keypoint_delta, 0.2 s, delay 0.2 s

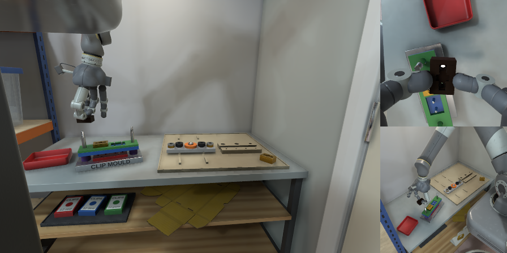R -357 129 631, -23 97 -1, -11 -2 99, 24, tips 0 -26 158, 30 95 177, 0 21 160, -30 95 176. Camera 292, 0 25 97, 100 -1 0

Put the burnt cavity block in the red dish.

R399510490499502531520502501t500517491i500500500m500474484
